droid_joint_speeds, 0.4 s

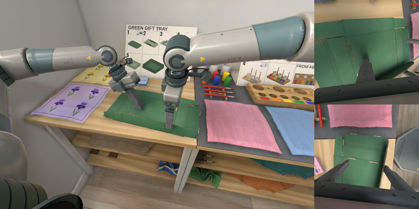R joints 112 4 -100 104 -81 78 6, 513 96 58, 17 1 -99, -98 -3 -17, 128. L joints 101 64 -100 115 -70 67 -133, 533 260 16, 2 -43 -90, 0 -90 43, 0. Torso joints 492. Base. Head 20 42. Camera 132 29 444, 70 25 -67, 34 -94 0

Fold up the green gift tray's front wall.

[0.02, 0.00, 0.02, 0.11, 0.01, 0.00, 0.11, 0.00, 0.00, 0.00, 0.00, 0.00, 0.00, 0.00, 0.00, 1.00, 0.000, 0.000, 0.000, 0.000, 0.00, 0.00]
